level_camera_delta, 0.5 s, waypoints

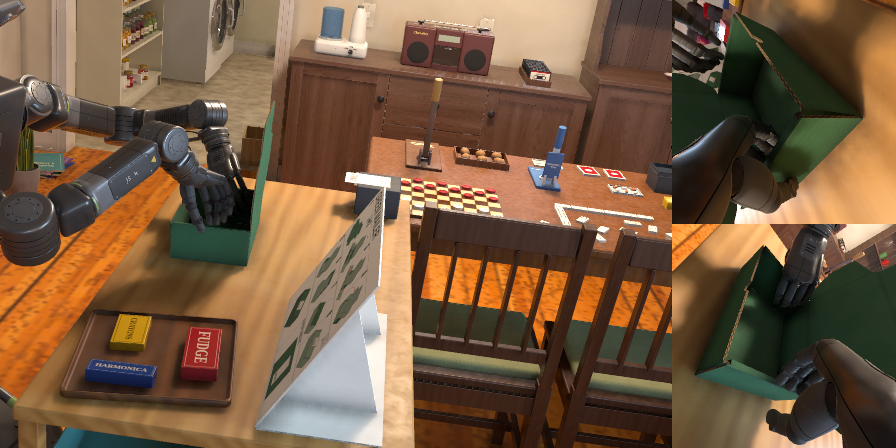R -183 682 1604, 30 95 -9, 34 -1 94, 30, tips 15 24 124, 21 69 125, 4 70 125, -12 70 121, -27 72 109. L -148 740 1860, 50 86 12, -1 -13 99, 25, tips 15 -34 124, 21 -76 126, 4 -73 125, -13 -70 122, -28 -71 109. Base. Camera 779, 5 38 92, 99 -12 0

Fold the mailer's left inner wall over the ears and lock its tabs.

R500508499498500501503t500500500i502507501m500500501r500500500l500500500 L500501503495500501480t503473488i499517496m500510497r500503499l501500500 B500500500
